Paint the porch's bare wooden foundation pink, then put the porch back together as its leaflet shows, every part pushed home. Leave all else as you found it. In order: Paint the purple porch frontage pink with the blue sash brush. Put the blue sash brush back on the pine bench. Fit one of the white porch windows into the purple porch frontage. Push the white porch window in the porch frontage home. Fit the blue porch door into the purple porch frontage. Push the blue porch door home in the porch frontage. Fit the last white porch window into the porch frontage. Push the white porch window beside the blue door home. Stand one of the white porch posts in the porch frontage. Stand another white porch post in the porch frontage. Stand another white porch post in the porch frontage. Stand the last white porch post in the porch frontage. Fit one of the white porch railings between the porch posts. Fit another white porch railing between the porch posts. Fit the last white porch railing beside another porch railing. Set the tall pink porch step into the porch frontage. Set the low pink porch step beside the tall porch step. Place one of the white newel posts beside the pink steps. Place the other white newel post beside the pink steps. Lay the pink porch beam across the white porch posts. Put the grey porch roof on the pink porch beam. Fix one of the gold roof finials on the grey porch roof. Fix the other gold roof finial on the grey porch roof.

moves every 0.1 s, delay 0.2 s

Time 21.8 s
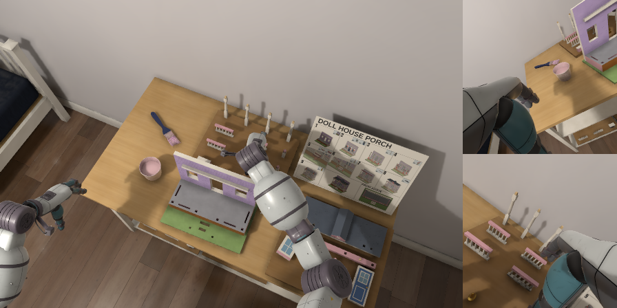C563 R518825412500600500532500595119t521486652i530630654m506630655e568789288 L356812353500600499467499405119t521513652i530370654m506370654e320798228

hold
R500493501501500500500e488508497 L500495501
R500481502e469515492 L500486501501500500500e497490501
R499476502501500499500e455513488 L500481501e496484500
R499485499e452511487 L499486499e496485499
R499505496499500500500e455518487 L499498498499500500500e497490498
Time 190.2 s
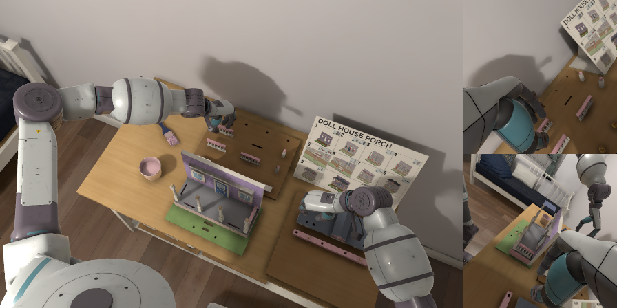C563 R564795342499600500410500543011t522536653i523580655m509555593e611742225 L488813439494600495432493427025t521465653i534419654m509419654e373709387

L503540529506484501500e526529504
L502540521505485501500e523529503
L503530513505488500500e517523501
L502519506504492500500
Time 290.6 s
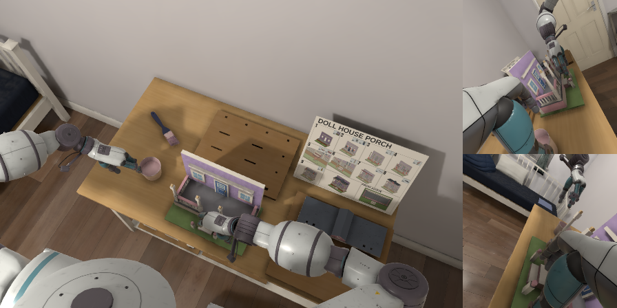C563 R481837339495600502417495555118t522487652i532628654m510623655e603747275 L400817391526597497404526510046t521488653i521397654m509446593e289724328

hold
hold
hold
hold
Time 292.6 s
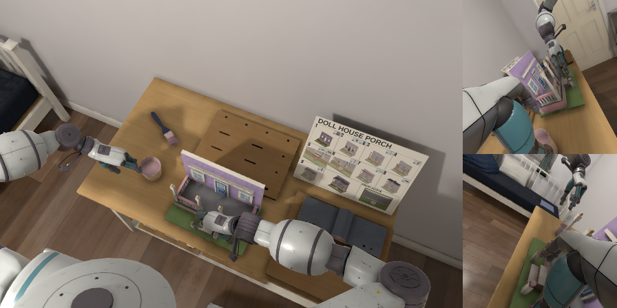C563 R482835338495600502413495550107t522495653i534621656m509625654e604741277 L400817391526597497404526510046t521488653i521397654m509446593e289724328

R524483488499482498500t500511500i500491500m500489500
R528486487499481498500t500511500i500491500m500489500
R531489487499481499500t500511500i500490500m500490500e507480482
R534492487499481499500t500511500i500490500m500490500e508489478
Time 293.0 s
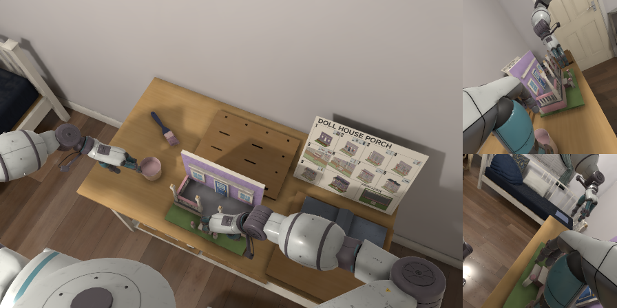C563 R491828334497600503404497526080t521510653i534610655m509610654e607726274 L400817391526597497404526510046t521488653i521397654m509446593e289724328

R536494487499481499500t500509500i500489500m500490500e507496477
R538497488498481499500t500508500i500489500m500489500e506500478
R540498491498481498500t500508500i500489500m500489500e505500481
R543502493499481498500t500508500i500489500m500489500e503499486
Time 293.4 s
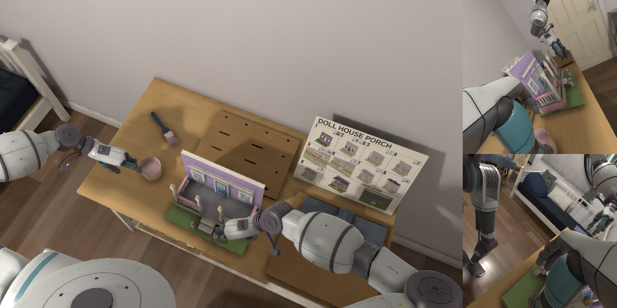C563 R506824328497600502400498499054t521522653i534597655m509597654e610723263 L400817391526597497404526510046t521488653i521397654m509446593e289724328

R545506494499481498500t500508500i500495500m500495500e502500490
R546506498499482498500t500502500i500495500m500495500e501500494
R548508500498482498500t500503500m500496500e500501499
R550510501498481498500t500501500m500499500e500500502
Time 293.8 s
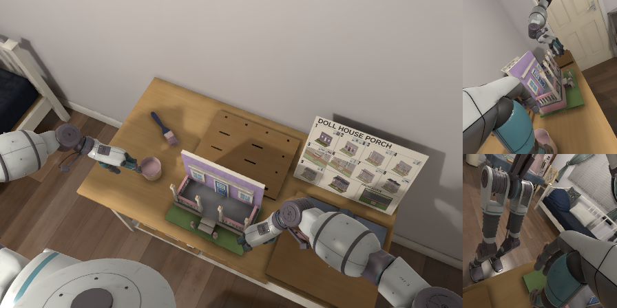C563 R527826325499600502405499468033t521532653i534585655m509585654e611723256 L400817391526597497404526510046t521488653i521397654m509446593e289724328

R550511504499481499500t501508498i499496499m500497499e499500506
R550512506499481498500t500501500i500499500m500499500e498501509
R550512508499481498500t500503500i500498500m500498500e497501513
R549512510499481498500t499497501i500501501m500500501e497501515
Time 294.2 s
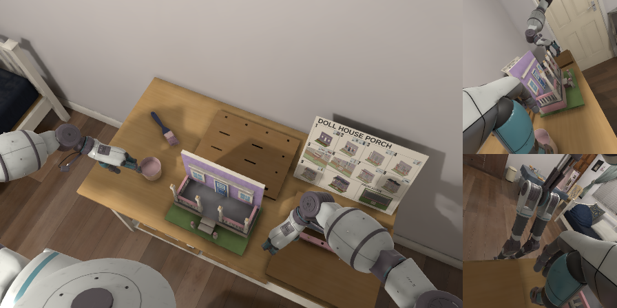C563 R545829326498600501416499446025t522536652i533581654m509582654e611724257 L400817391526597497404526510046t521488653i521397654m509446593e289724328

R547514510499481498500i500501500e496503518
R543513510499481498500t500498500m500501500e495503519
R538511510499481498500e495502519
R529510508500482499500e495502518
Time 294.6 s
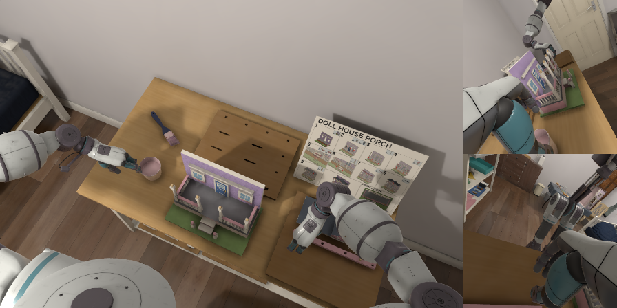C563 R566835330499600500434499425028t521534653i533582655m509582655e610725263 L400817391525597497404526510046t521488653i521397654m509446593e289724328

R521509506500484499500
R513505505500488498500
R506504501499492498500
R501502500500495499500
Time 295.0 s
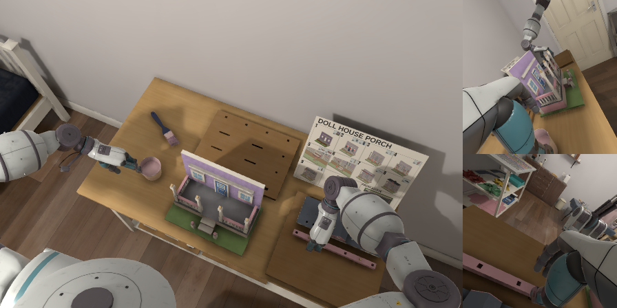C563 R577838333498600500454499411028t521534653i533582655m509582654e608726269 L400817392526597497404526510046t521488653i521397654m509446593e289723328

hold
hold
hold
R501506500
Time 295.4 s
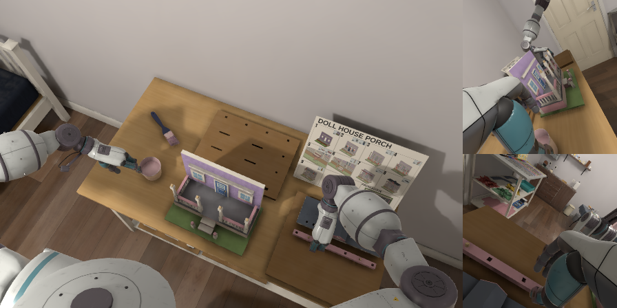C563 R578839333499600500459499409028t521534653i533582655m509582654e608726270 L400817391526597497404526510046t521488653i521397654m509446593e289724328

R501512500
R500516500
R500517500
R501515500
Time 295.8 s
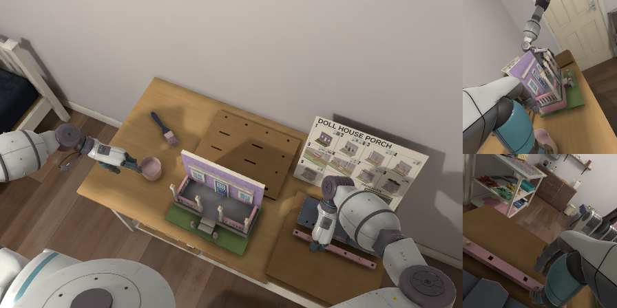C563 R578842333499600500459499409028t521534653i533582655m509582654e607728271 L400817391526597497404526510046t521488653i521397654m509446593e289724328

R500511499e498502505
hold
R500501501
hold
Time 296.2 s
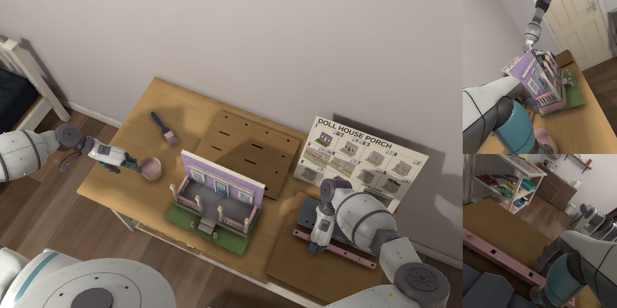C563 R578848333499600500459499409028t521534653i533582655m509582654e606729273 L400817391526597497404526510046t521488653i521397654m509446593e289723328

Rt500503500i500497500m500497500
Rt500505500i500495500m500495500
hold
Rt500504500i500495500m500495500
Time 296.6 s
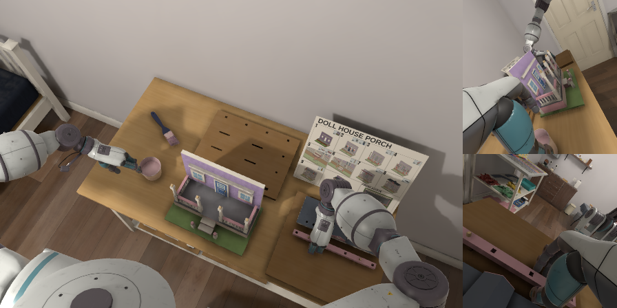C563 R578848333499600500459500409023t521536653i533579655m509580654e606730273 L400817391526597497404526510046t521488653i521397654m509446593e289723328

Rt500503500i500495500m500495500
Rt500499500i501500500m500495500
R500500500t501507498i499497499m500497499
Rt501517495i499493497m500495497
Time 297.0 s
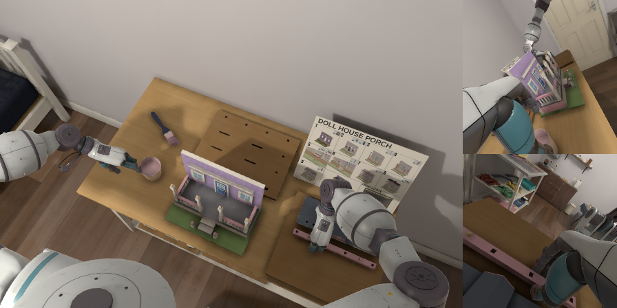C563 R578848333499600500459500409017t522538653i534576655m509576655e606730273 L400817391526597497404526510046t521488653i521397654m509446593e289723328

Rt502524492i498489496m499492495
Rm499491495
R500497500i498489497m499490496
R500491500
